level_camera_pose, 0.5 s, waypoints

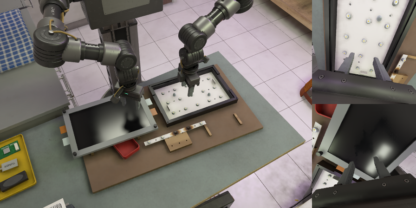R -116 955 694, 0 100 0, -94 0 33, 52. L 127 955 779, 0 100 0, 37 0 -93, 53. Base. Camera 1053, -1 81 59, 100 1 0
R471739423500600500406500533052 L532739445500600500537500407053 B500500500

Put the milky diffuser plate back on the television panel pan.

R433739402500600500439500579053 L504739440500600500537500407053
